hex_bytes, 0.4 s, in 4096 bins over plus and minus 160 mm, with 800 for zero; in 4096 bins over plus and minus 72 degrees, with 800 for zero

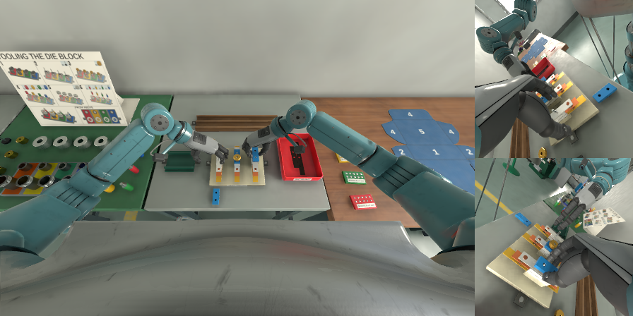R 69 520 299, -1 100 -1, -100 -1 3, 20, tips 15 29 125, 24 64 126, 7 65 125. L -97 499 260, 0 100 0, -100 0 -1, 69, tips 16 -6 124, 24 -88 125, 6 -92 125. Base. Head 0 62. Camera 609, 0 88 47, 100 0 0

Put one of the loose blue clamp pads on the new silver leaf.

7FD80089A800800800CE27F47A681780782B80680283380D9997C07FF7FE7FC7EBA237FF78380280088B8017FF8C3800800800800800800
